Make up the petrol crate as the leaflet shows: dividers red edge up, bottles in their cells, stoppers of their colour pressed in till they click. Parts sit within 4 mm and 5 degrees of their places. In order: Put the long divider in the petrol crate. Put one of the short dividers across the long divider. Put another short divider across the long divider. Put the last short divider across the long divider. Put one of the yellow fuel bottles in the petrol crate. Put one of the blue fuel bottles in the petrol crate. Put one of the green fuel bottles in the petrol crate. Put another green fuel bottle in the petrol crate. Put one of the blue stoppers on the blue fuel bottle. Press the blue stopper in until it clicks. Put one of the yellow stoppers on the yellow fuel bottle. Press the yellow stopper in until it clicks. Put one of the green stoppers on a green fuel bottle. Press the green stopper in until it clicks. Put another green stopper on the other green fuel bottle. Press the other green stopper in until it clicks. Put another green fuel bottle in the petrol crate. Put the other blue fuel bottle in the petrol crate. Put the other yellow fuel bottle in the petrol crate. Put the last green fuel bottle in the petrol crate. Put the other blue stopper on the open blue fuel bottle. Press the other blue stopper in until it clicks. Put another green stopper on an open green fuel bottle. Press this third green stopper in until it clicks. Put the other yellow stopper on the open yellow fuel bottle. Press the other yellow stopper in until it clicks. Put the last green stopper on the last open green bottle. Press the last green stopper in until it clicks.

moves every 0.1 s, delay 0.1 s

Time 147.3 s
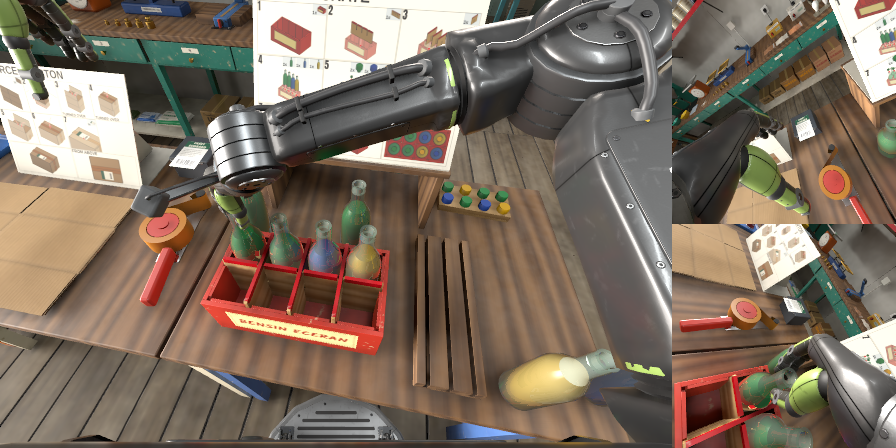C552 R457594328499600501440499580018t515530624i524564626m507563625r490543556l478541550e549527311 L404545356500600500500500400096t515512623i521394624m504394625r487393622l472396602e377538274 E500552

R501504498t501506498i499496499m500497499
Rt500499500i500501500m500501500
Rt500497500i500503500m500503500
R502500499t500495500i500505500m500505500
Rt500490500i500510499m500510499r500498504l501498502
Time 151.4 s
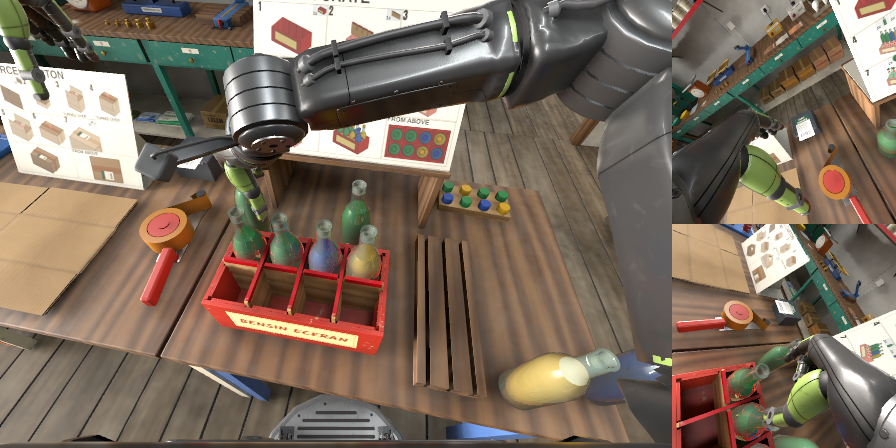C552 R470581329499600501440499580045t515506625i515589626m506543574r490541566l479539560e565520308 L404545356500600500500500400096t515512623i521394624m504394625r487393622l472396602e377538274 E500552

R553500504500501499500t500512500i500489500e547500489
R553501503500501499500t500504500i500491500e548504487
R553502503500501500500t500502500e548507484
R553503504500502500500t500502500
R553504504t501505499i501493499m500500499r500500499l500500499
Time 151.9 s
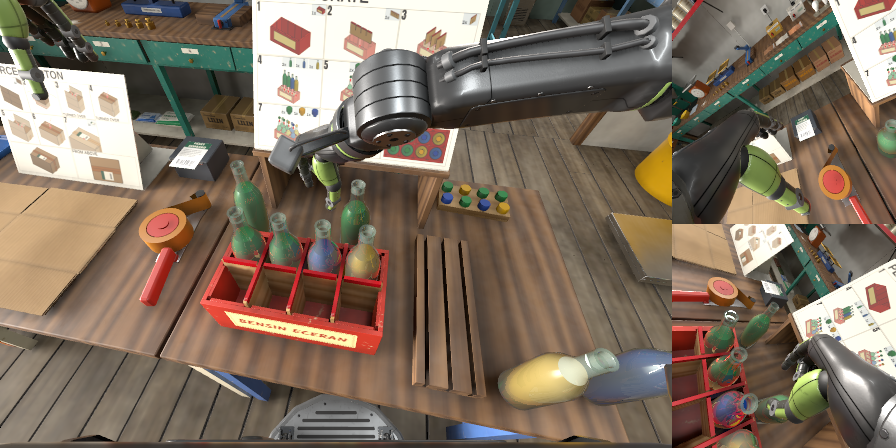C552 R498581332499600501442498581028t515517625i515576626m506543574r490541566l479539560e592522299 L404545356500600500500500400096t515512623i521394624m504394625r487393622l472396602e376538274 E500552

R554504504499501499500t501502500i500499500m500501500r500499500l500499500
R554504504m500500501
R553504505500501500500t500499500m500500501e537513469
R552504506500502500500e533513468
R552504508r500501500l500501500e530515468
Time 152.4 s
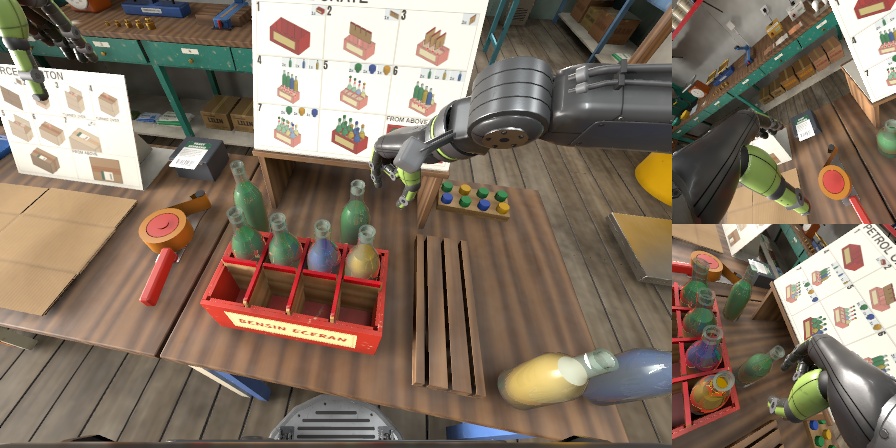C552 R527584335499600501444499583025t515519624i515574626m506543575r490540566l479538560e614530283 L404545357500600500500500400096t515512623i521394624m504394625r487393622l472396602e376538274 E500552

R553505510500501499500e526515469
R552505512500501499500e521514472
R552504513e517513474
R550504516500501499500
R548504518500502499500
